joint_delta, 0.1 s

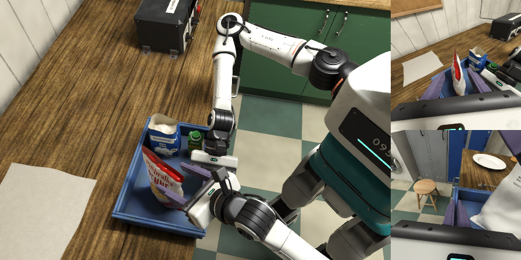R joints 79 74 -100 125 -122 22 20, 487 -170 941, 57 57 -59, 71 -71 0, 8. L joints 79 2 -70 75 -99 46 -9, 538 -242 1087, 22 -83 -51, -97 -26 -1, 70. Torso joints 378. Camera 676 70 1786, -31 -48 -82, -84 55 0

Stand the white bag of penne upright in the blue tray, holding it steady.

R503498496495514496484492 L512567518581517530523500
